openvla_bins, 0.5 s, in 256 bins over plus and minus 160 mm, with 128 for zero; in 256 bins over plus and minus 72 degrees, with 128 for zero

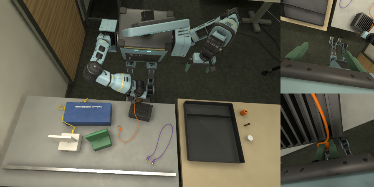R -17 46 1291, -5 43 90, -97 -22 5, 13. L 328 -138 976, -5 44 90, -100 -6 -3, 110. Base. Camera 1234, 5 -43 -90

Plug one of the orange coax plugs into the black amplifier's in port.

125 138 123 128 128 128 0 128 128 128 128 128 128 255 128 128 128
